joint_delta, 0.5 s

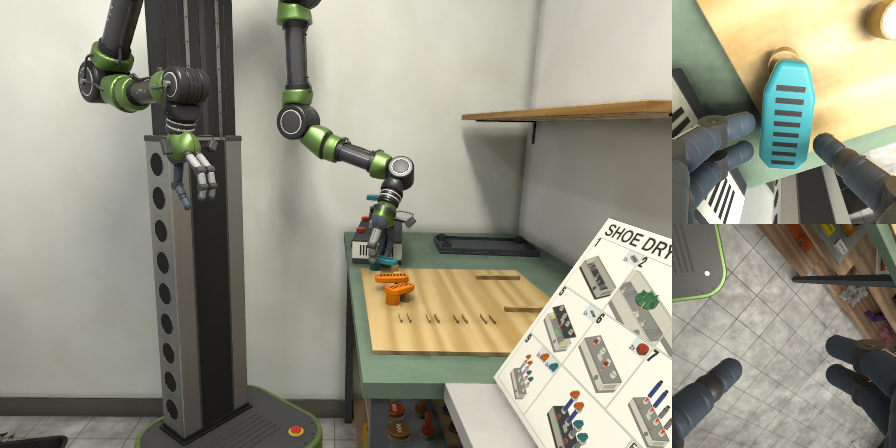R joints -1 -46 139 0 -111 1, 199 -219 239, 37 0 -93, 93 0 37, 60, tips 0 -39 145, 12 38 146, -12 38 146. L joints 15 -6 79 40 -86 80, 373 229 49, -12 -3 -99, 18 -98 0, 42, tips 0 30 145, 12 -29 147, -12 -29 147. Torso joints 838. Base. Camera 1068 -802 396, -62 76 -21, 77 64 1

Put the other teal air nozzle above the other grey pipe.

R500500500500500500501t500500500i500500500m500500500 L500502495500503497487t500493500i500508500m500508500
